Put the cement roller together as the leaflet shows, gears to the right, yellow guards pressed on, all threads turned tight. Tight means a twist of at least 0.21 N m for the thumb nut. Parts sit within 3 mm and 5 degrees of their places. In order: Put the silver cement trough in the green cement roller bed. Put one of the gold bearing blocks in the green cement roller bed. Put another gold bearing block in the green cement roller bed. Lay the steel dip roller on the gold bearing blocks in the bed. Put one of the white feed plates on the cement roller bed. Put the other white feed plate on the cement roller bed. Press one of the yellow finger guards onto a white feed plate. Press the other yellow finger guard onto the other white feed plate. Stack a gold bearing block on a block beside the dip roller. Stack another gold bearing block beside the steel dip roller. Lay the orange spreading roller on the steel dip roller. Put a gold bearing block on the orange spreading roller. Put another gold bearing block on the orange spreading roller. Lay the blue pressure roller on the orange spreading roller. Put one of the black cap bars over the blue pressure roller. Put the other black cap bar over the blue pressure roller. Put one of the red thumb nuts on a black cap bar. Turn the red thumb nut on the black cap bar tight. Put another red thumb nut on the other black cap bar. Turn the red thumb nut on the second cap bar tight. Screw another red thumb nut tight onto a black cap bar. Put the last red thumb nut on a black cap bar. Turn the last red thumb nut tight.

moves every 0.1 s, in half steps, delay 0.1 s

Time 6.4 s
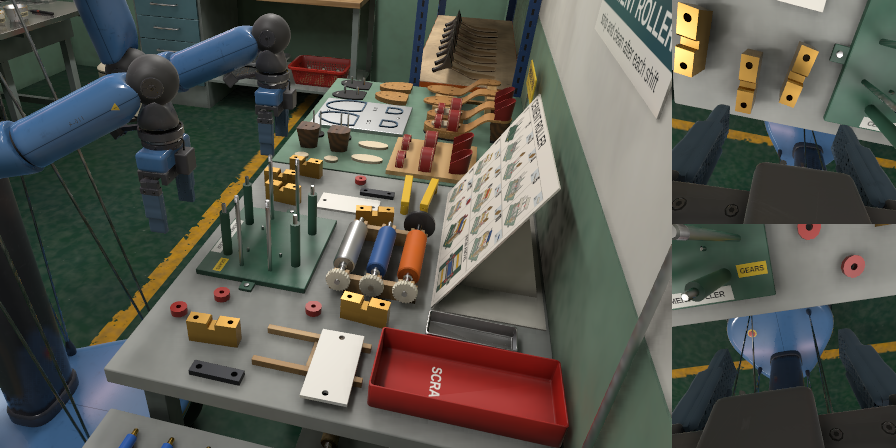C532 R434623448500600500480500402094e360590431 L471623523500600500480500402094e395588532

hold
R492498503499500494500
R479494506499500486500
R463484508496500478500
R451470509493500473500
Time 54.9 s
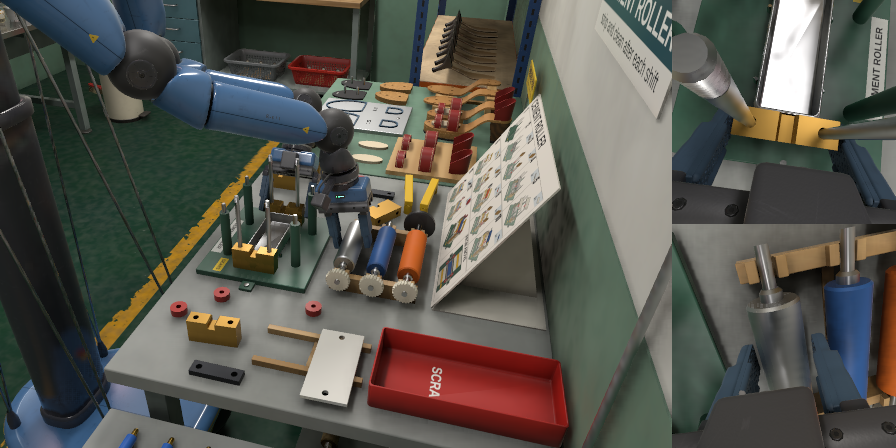C532 R513648465520598495595479477049e431558446 L478648491485580442403500524088e409581531

hold
hold
R500496500 L500496502
R500488500 L502482514
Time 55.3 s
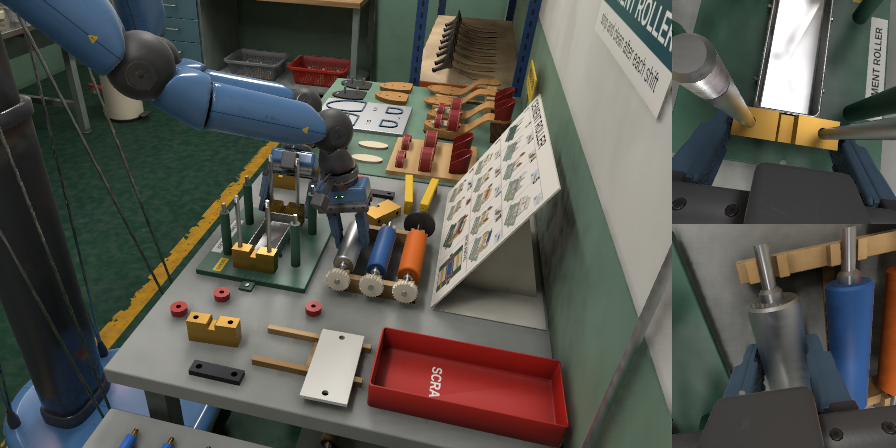C532 R513648465520598495595479477039e431558446 L478648492485580442403500524088e409581531

R500476500 L505466523
R498470502 L505464523500498500500
R494472503 L502472518502496502491
R490466501 L506482513507492505500
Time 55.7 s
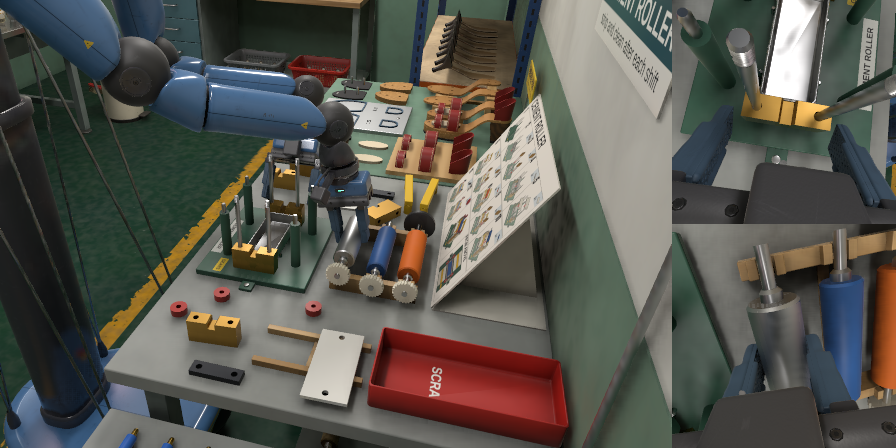C532 R513643465520598496595479477039e428561445 L479641496486580442403499523088e409581532

R484460502500500502500 L510488513509486509500
R475448508501500504500 L514494514514480510500
R459434510501500506500 L519498518518474514500
R441420514501502508500 L525502523523464517500
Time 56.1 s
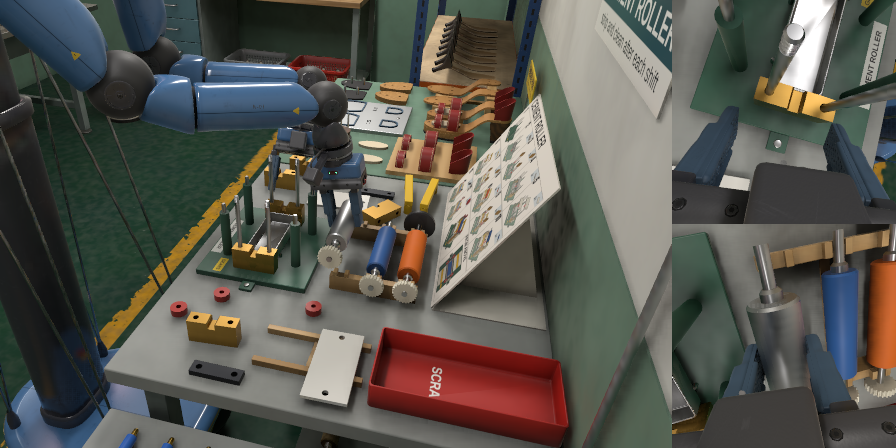C532 R507632466517598496596482477039e421567443 L483640500487585448401489507079e411581532

R428414518501502510500 L528508526527454518500
R416418520501500510500 L530512528529450518500
R412430522501500510500 L534512526529448518500
R418452522501500510500 L536512525528446514500
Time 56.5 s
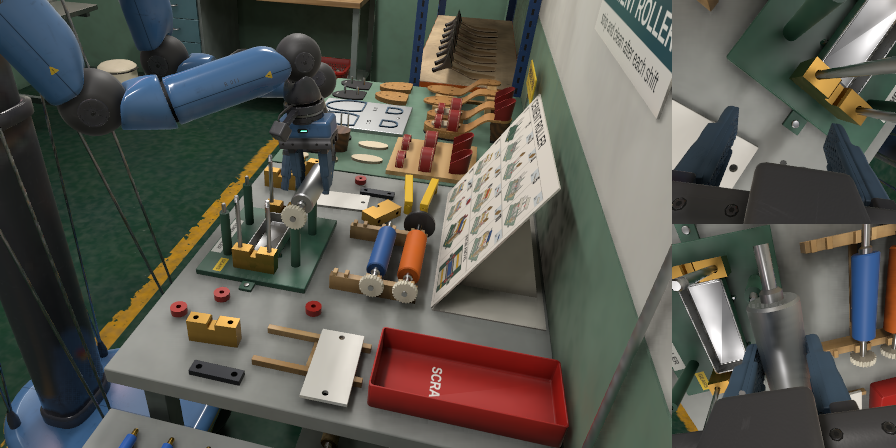C532 R489615470511599498596489476039e410572442 L490642506491592463408477467079e416580531

R432474518501500508500 L536512525528444512500
R449500513501500508500 L534512526526444511500
R463520509501500506500 L534510526525444509500
R473542508501500506500 L534510526525442507500
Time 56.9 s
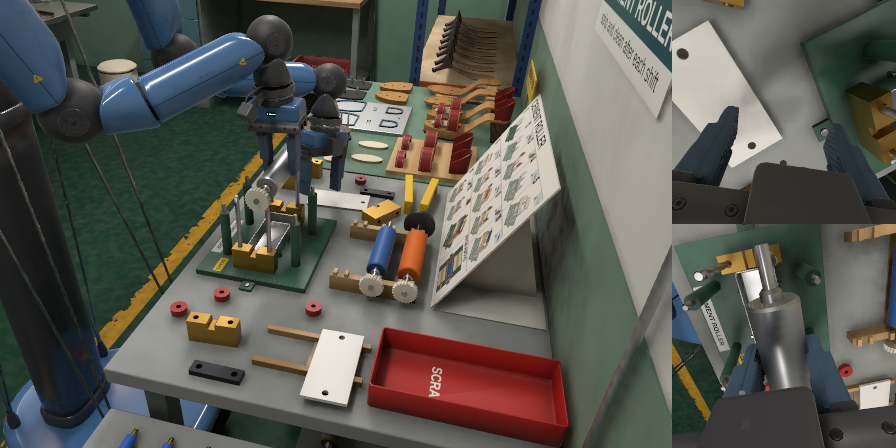C532 R477615473505600499597494476039e403575441 L498645512495598479434481428079e421579530

R479562507501500506500 L534508526525442503500
R487578506501500506500 L532508524524446499500
R491584505501500504500 L527506520520452499500
R493570505501500504500 L521504517514462498500
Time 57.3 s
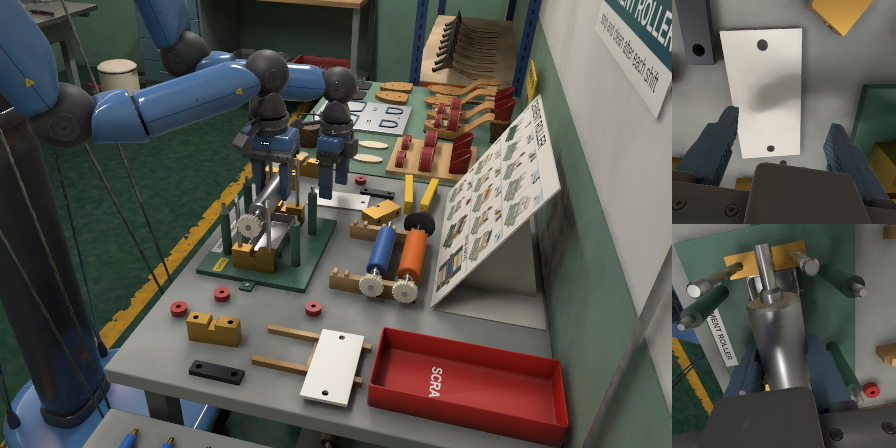C532 R474632474501600500597499476039e401576441 L505647517499600495469495405079e427577529

R496548503 L514502512510474497500
R498520500 L507500505506486499500
R498502500 L500498502502496500500
L498498500
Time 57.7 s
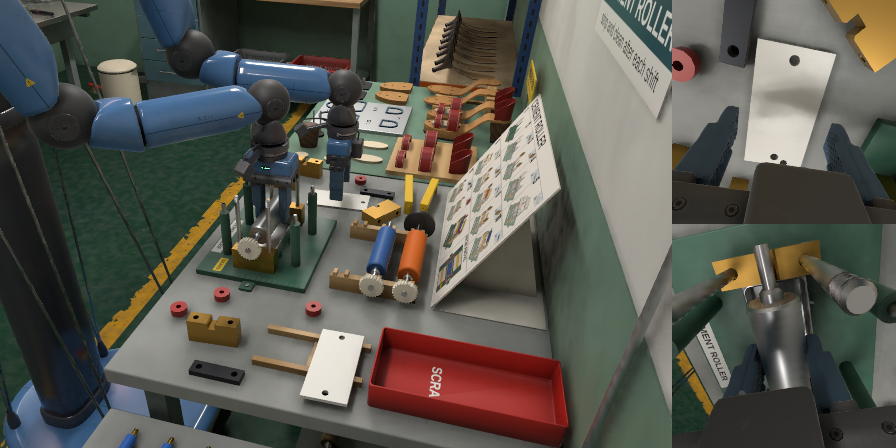C532 R474639475500600500597500476039e401576441 L507647518500600500482500402079e428577528

hold
R498496500
R500500500498500500500
R500504500498498500500
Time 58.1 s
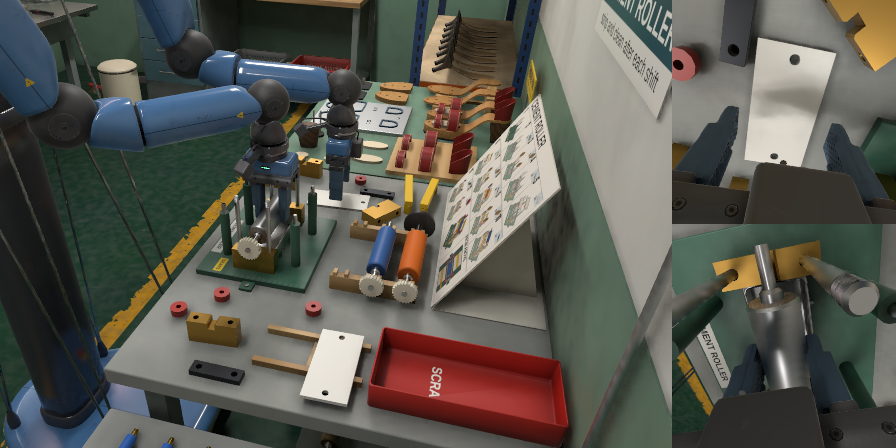C532 R474640475500600500597500476039e401576441 L507647518500600500481500402079e428577528

R498506500
R498506500
R498506500
R500506500
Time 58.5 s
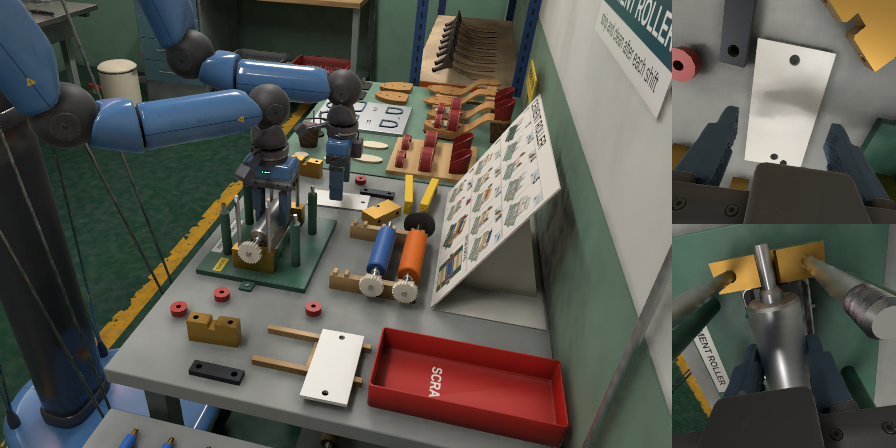C532 R474642475500600500597500477039e401576441 L507647518500600500481500402079e428577528

R500506498
R500504498
R498504500
R498506500
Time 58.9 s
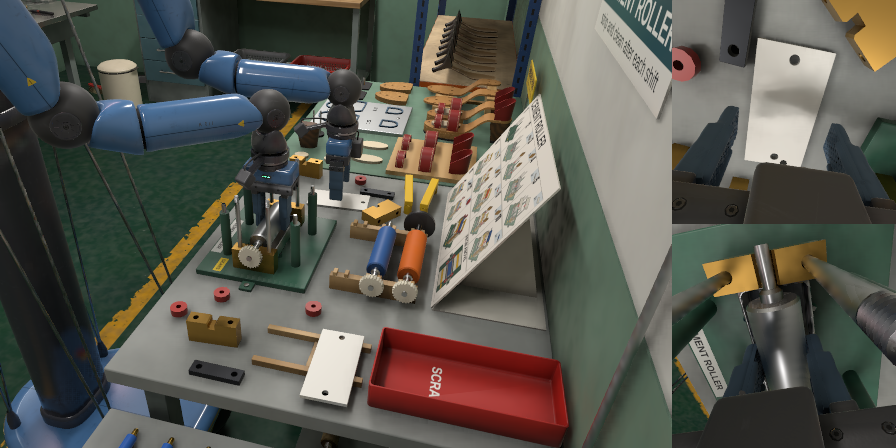C532 R474644475500600500597500477039e401576441 L507647518500600500481500402079e428577528

hold
hold
R498502500500500500510 L500516500
R498502500500500502506 L500534500
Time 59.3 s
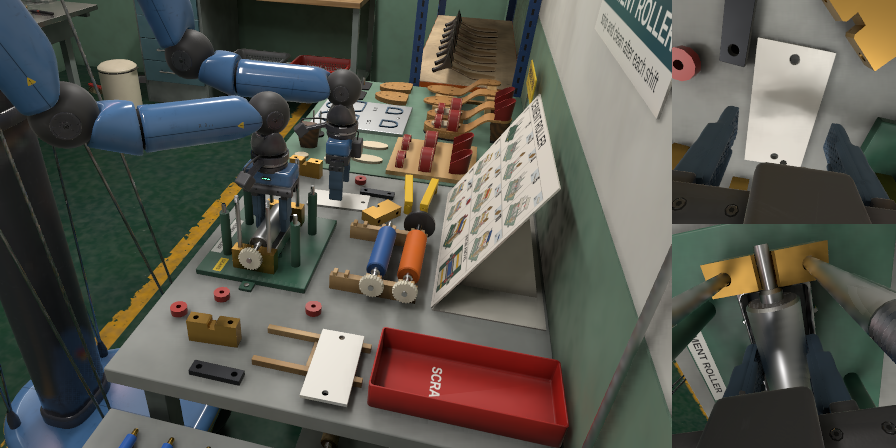C532 R474645475500600500597500477039e402576441 L507649518500600500481500402079e429577528

L498534500
L500524500
L500514500
R500498500
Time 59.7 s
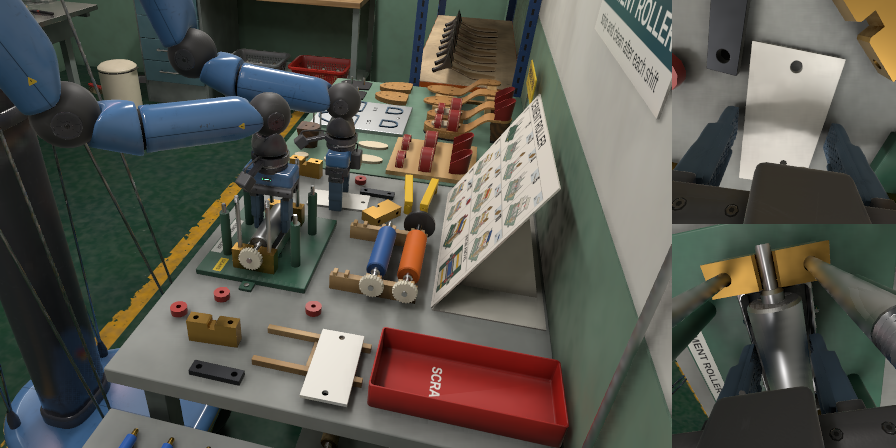C532 R474645475499600500597501477045e402576441 L507655518500600500481500402079e430576528

hold
L498498500500500500475
hold
hold
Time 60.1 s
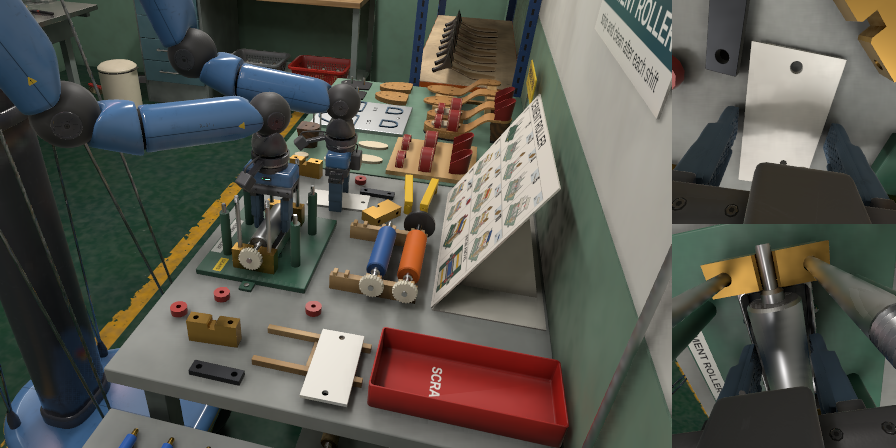C532 R474645475499600500597501477045e402576441 L507655518500600500481500402078e430576528

R500500500
hold
hold
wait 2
R500472500 L498478498
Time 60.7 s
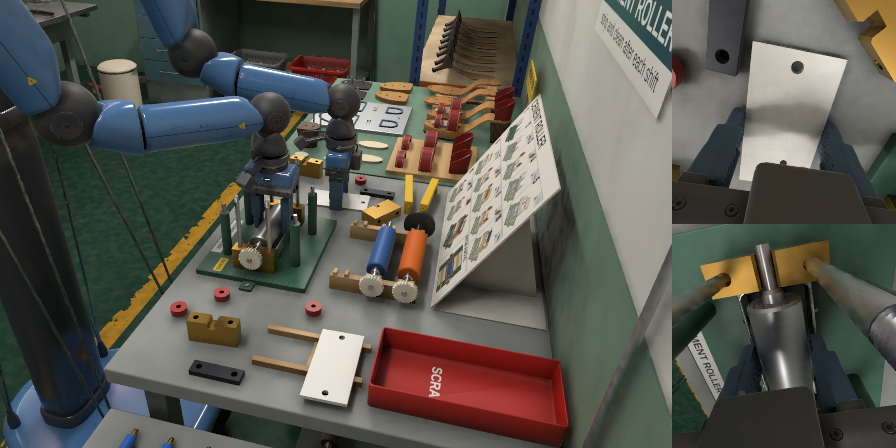C532 R474645475499600500597501477045e402576441 L507655519500600500481500402067e430576528

R500446498 L495454497500498500500
R505438489 L491438491500490500500
R509438477500500500532 L482428484498484498500
R518430459 L471414478498476498500
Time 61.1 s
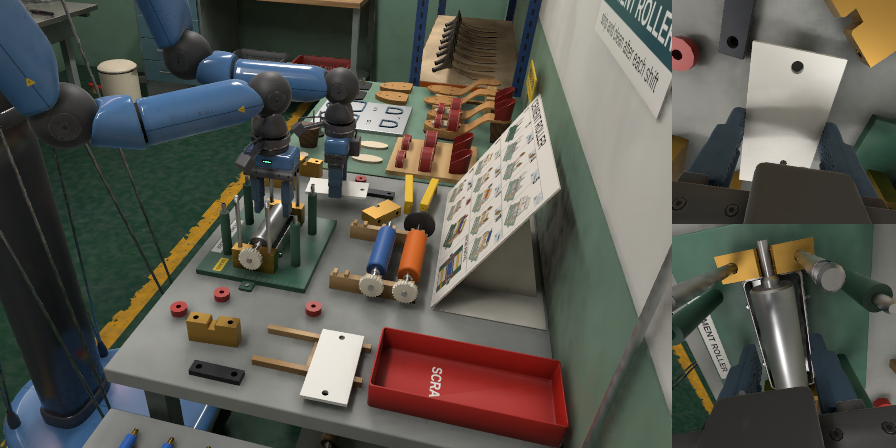C532 R475634473500600500597500477045e401576440 L505644517501600500486500401067e427577528

R526422442 L464402471498468498500
R532422429 L457398466495462497500
R534430423 L452404460494458497500
R532448423 L449416457492454497500
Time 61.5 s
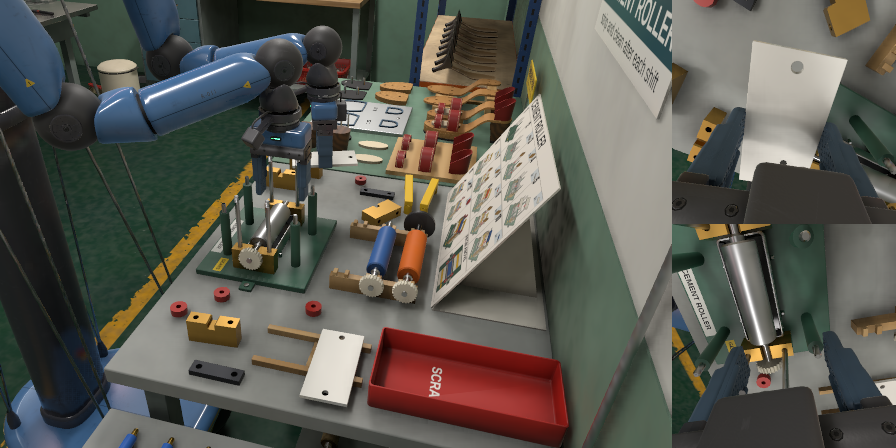C532 R482616457500600501597500477077e407575437 L495620509504600497516496401067e417580528

R530470423 L447432453491452495500
R530494413 L444456445494452497500
R531514401 L441478438494450499500
R532528395 L432492431494448499500
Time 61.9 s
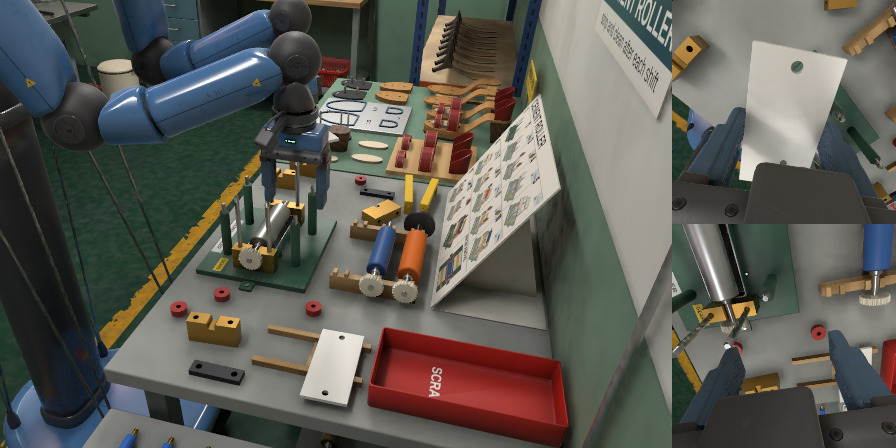C532 R489613438499600501597501477077e412573431 L483610497509599494551491414067e409581528

R534536394498498498500 L423500428496448501500
R534544398 L423504428496448503500
R533550401 L426508432495448505500
R533558404 L438512444497456506500
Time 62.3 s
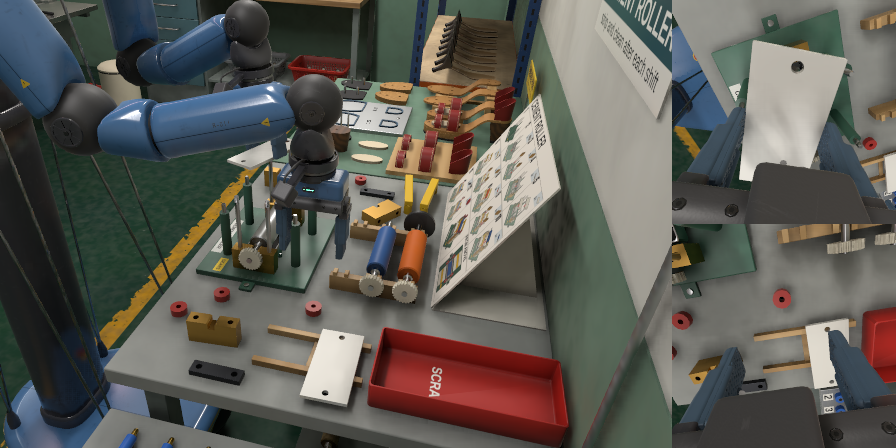C532 R496622418500600500597500478077e416571425 L469610483511599496577489438067e403582529

R532562411 L450518461499462508500
R529560421 L464532477499464510500
R525552436 L474542487502468512500
R516538455500498498500 L481540495504472512500
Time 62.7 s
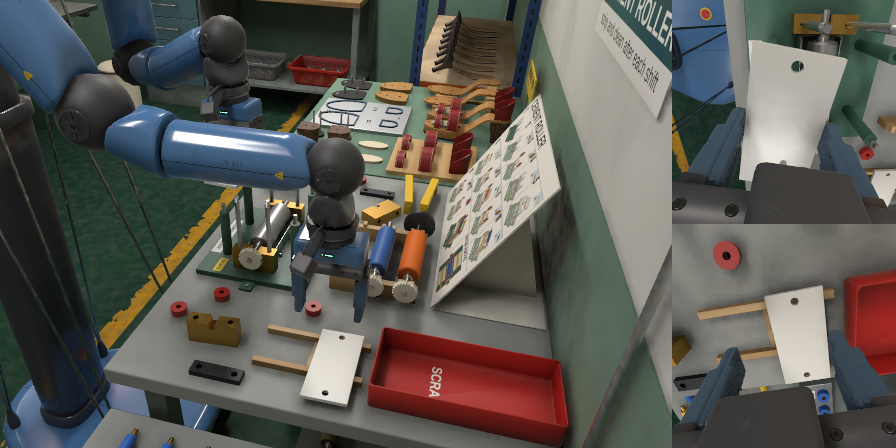C532 R503636397500600500597501478077e427563415 L458617475504600498594496466067e401582530

R511524474 L486534500503478508500
R505510489 L492518503501488504500
R502500498 L496504503
hold
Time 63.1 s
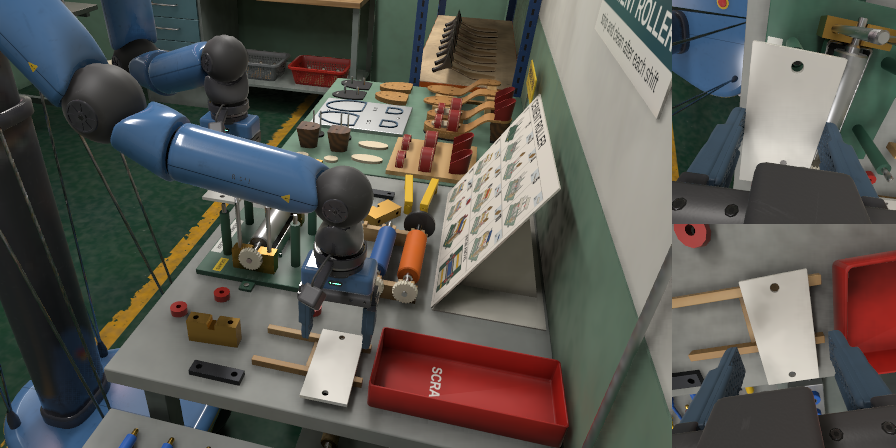C532 R505639393500600500598500479077e430560413 L456622475500600500597500476067e401582530

hold
hold
hold
hold
R500500502
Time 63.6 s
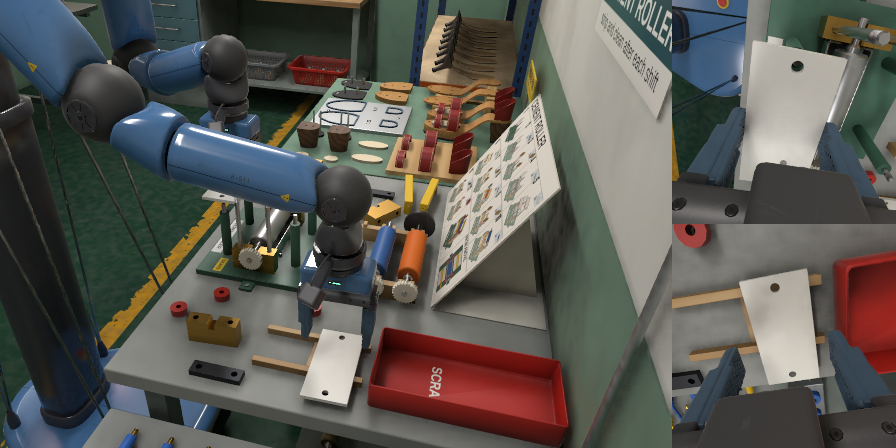C532 R505639393500600500598500478077e429560413 L456622475500600500597500476067e401582530

L500500500
R500500500
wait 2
L500500500
L500504500
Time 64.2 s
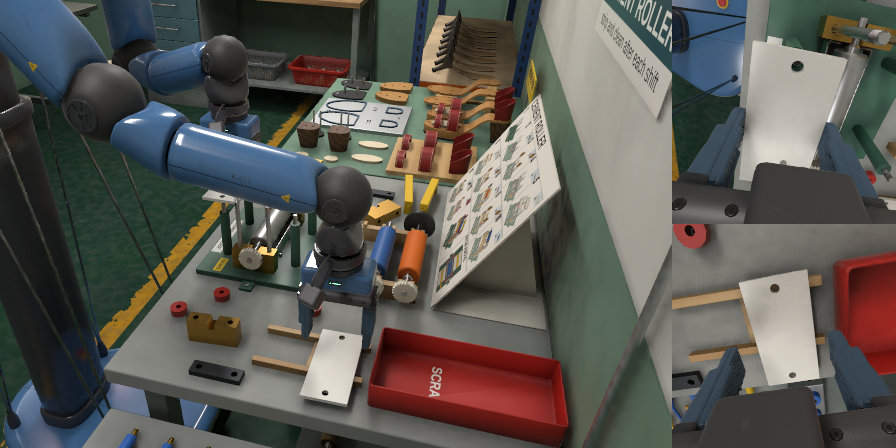C532 R505639393500600500598500478077e430560413 L456622475500600500597500476067e401582530

L500510500
L498510500
L498510502
L500510500
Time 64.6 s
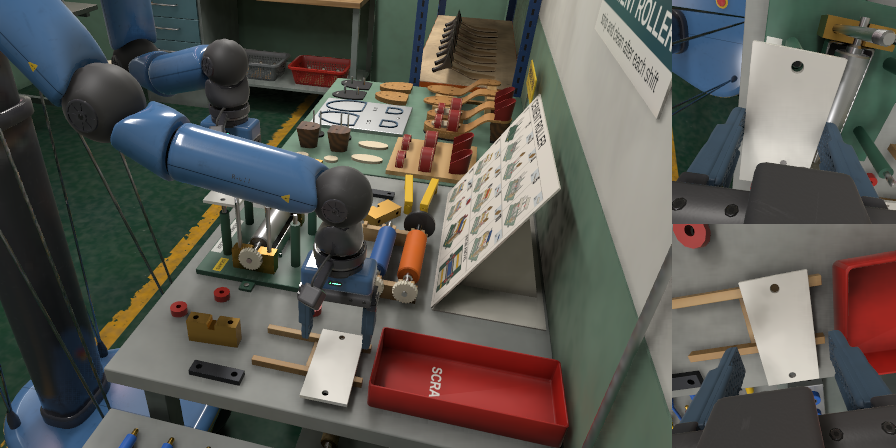C532 R505639393500600500598500478077e430560413 L456624475500600500597500476067e400582530

L500510500
L500508500
L500508500
L500510500
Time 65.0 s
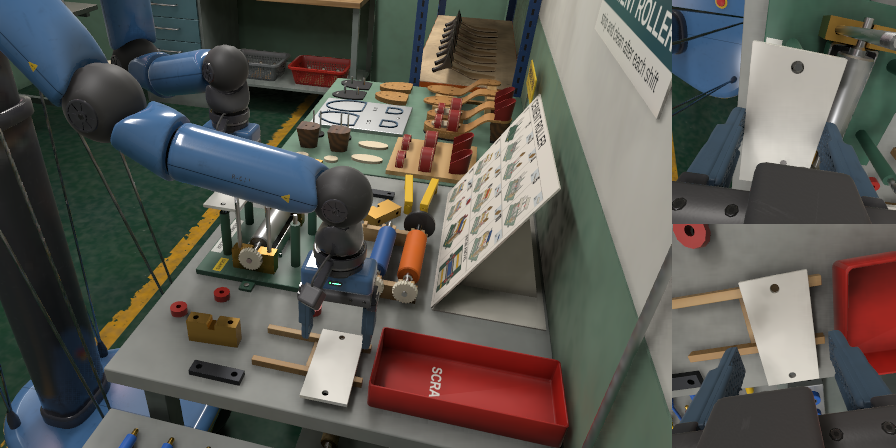C532 R505639393500600500598500478077e430560413 L456626475500600500597500476067e400582531

L498510500
L498508500
L500506500
hold
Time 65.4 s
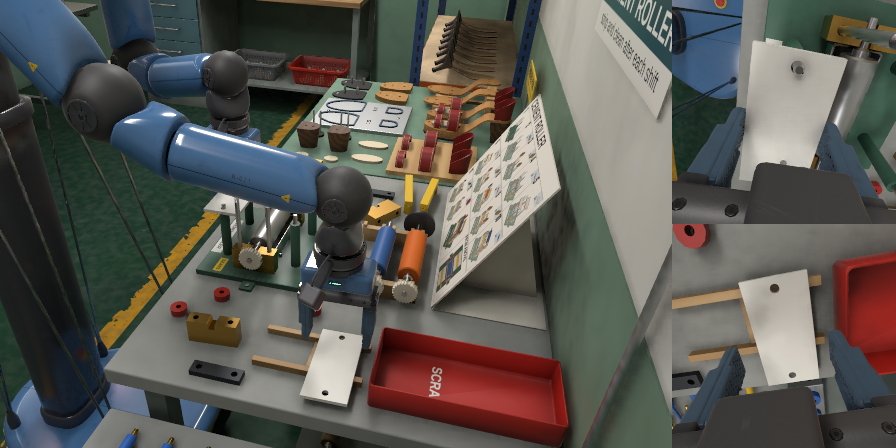C532 R505639393500600500598500478077e430560413 L456628475500600500597500476067e400582531

hold
L500500500500500500510
L500500500500500500508
hold
hold
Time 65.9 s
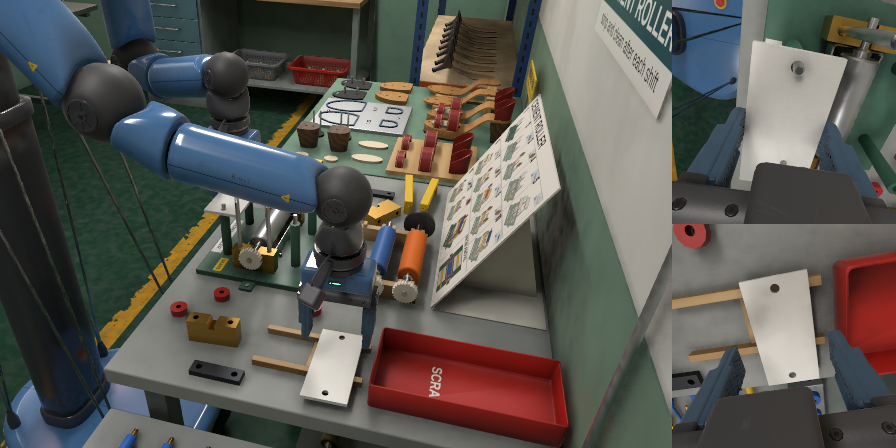C532 R505639393500600500598500478077e430560413 L456629475500600500597500476077e400582531

L500498500
L500488500
L504474501500500500460
L517470506500498498460
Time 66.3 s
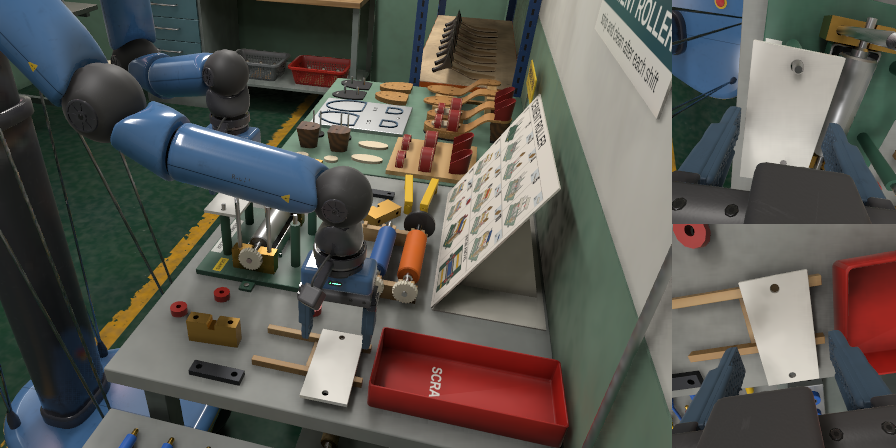C532 R505639393500600500598500478077e430560413 L457626475500600500597500476061e400582530

L532470510500498498471
L553464515498498498500
L573460520497496496500
L591460528497496494500
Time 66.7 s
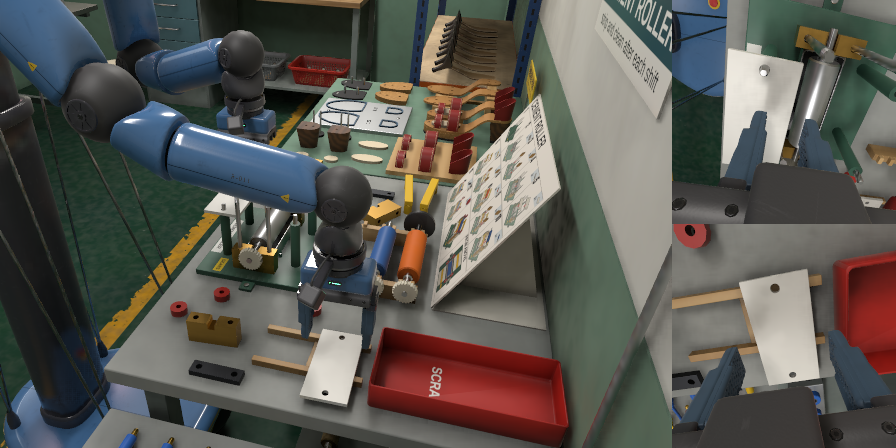C532 R505639393500600500598500478077e430560413 L468618479502600498598498478032e406581527

L602462534497496494500
L605468542497496496500
L604478550500496498500
L603490554
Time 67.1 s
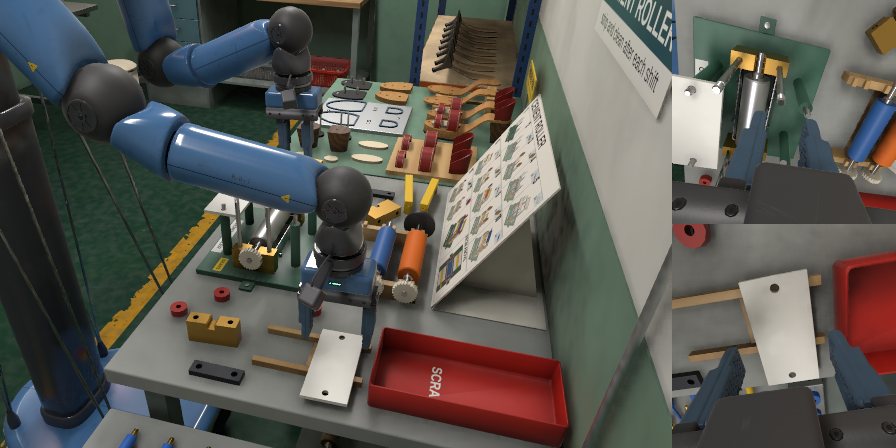C532 R505639393500600500598500478077e430560413 L488612487504600496598495481032e416580523

L601500557502498500500
L601508559502496502500
L601512559503496504500
L601514559502496502500
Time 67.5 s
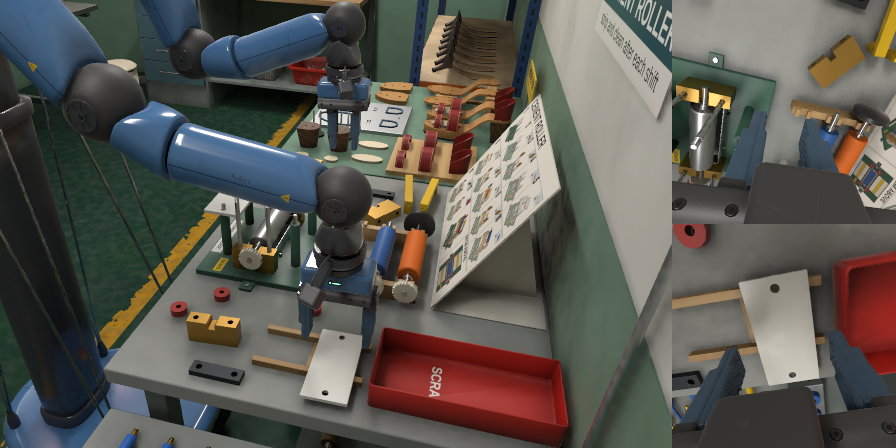C532 R505639393500600500598500478077e430560413 L511612500503600497599497483032e432575522

L601514557502496502500
L599514555504498501500
L592514552502498502500
L579514542502496500500
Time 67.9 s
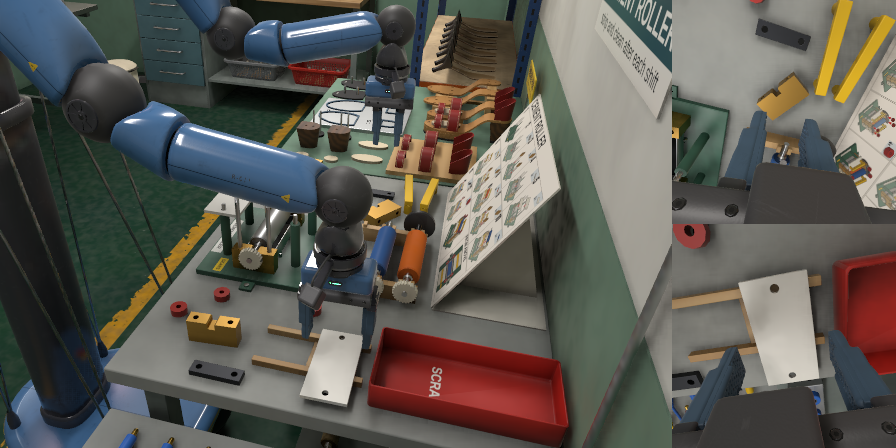C532 R505639393500600500598500478077e430560413 L533615513500600499599500485032e451565524

L565512533
L545508522
L526504513500500500500
L511502505
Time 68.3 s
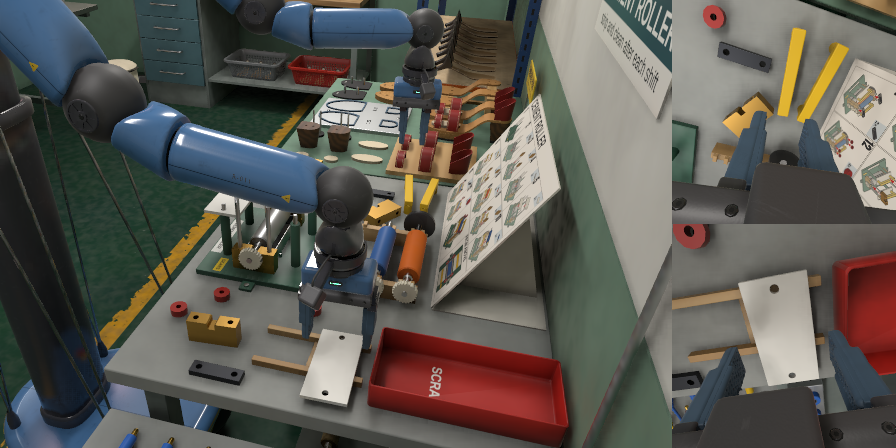C532 R505639393500600500598500478077e430560413 L546618520500600500599500487032e466551527

hold
L500500500
L500500500
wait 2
R500508500e502508500 L500510498e500510498
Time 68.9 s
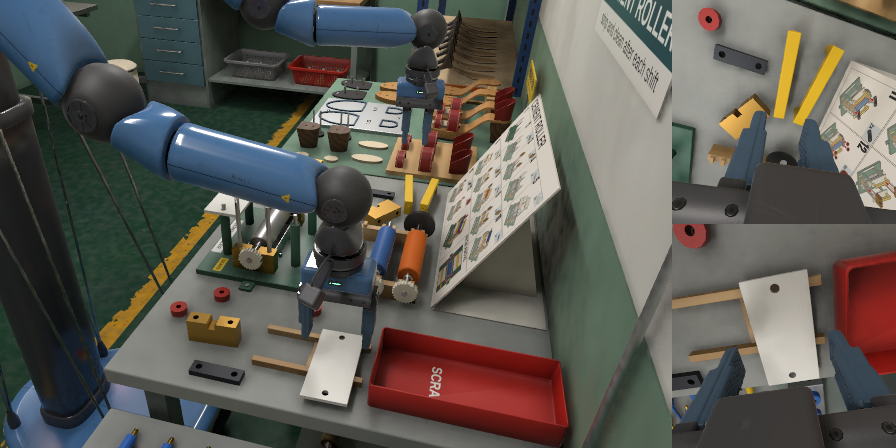C532 R505639393500600500598500478077e430560413 L546618520500600500599500487032e467550527

R500522500e502522500 L498522500e500522500
R500528500e500530500 L498526500e500530500
R500520500e500522500 L500520500e500522500
Re500510500 Le500508500
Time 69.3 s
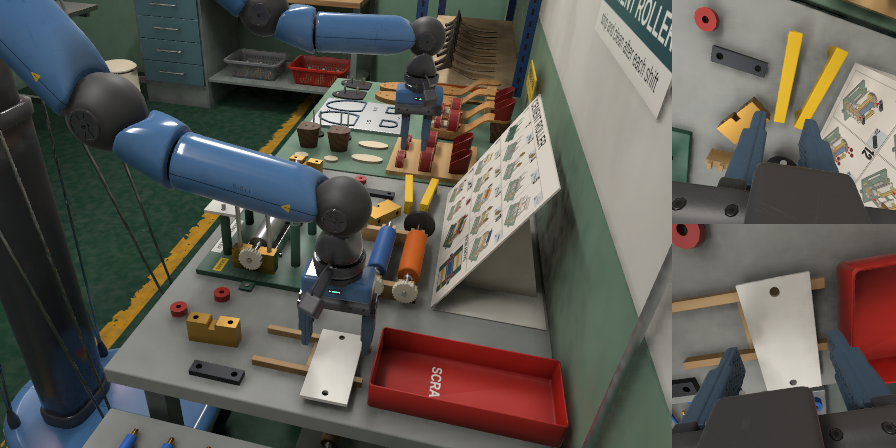C532 R505644393500600500598500478077e430565413 L546623520500600500599500487032e467556527

hold
hold
hold
hold
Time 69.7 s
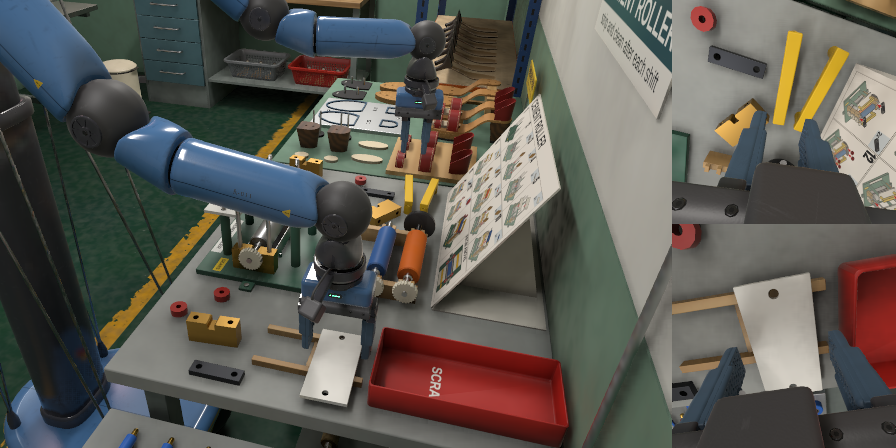C532 R505645393500600500598500478077e430565413 L546623520500600500599500487032e467556527

R500518500
R498538502
R498538502
R500528500500502500477
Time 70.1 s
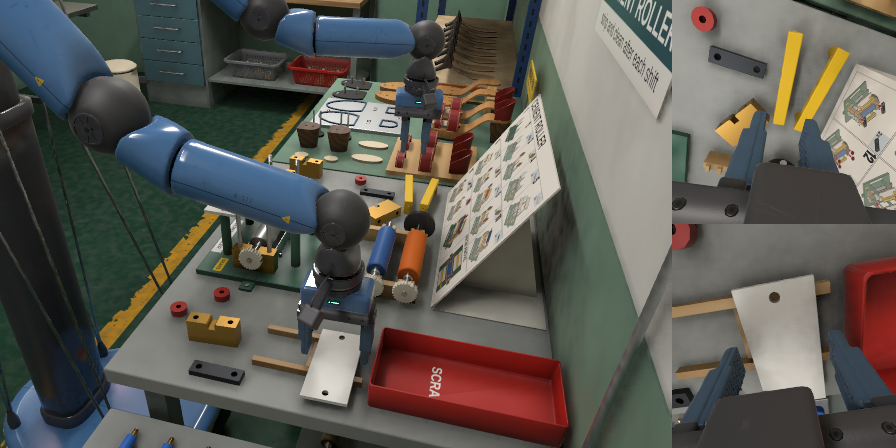C532 R504650394500600500598500478077e432563412 L546623520500600500599500487032e467556527

R500514500
R500502500
R498500500
hold
